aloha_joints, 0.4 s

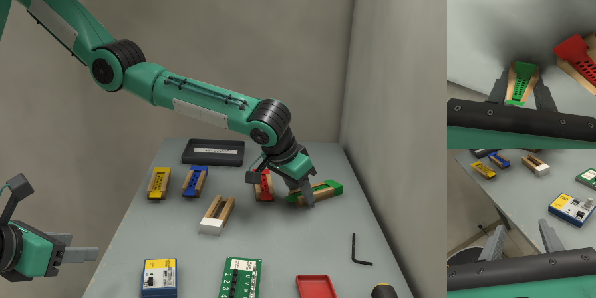R joints -25 55 -13 114 107 -29 102, 403 -269 885, 47 75 -46, 85 -53 1, 54. L joints 49 -16 -20 31 -23 -68 67, 790 40 840, 40 29 -87, -58 81 0, 39. Torso joints 769. Camera 667 -887 1304, -5 93 -37, 100 6 2
[0.858, -0.286, -0.347, 0.541, -0.394, -1.193, 1.176, 0.35, -0.434, 0.968, -0.220, 1.996, 1.874, -0.501, 1.788, 0.49, 0.769]

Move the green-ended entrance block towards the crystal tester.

[0.855, -0.285, -0.347, 0.565, -0.393, -1.212, 1.167, 0.26, -0.460, 0.969, -0.193, 1.995, 1.897, -0.512, 1.761, 0.49, 0.769]
